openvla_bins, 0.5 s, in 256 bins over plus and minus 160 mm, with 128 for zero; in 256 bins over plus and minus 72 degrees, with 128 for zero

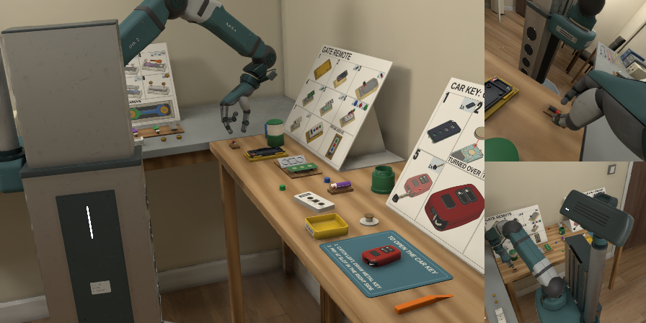R -17 -98 1715, 10 99 8, -96 12 -27, 13, tips 15 27 124, 15 67 126, 6 44 74. Base. Camera 514, -7 -94 -32

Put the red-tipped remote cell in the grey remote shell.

123 152 127 128 129 128 35 128 128 128 128 128 128 128 128 128 128 128 128
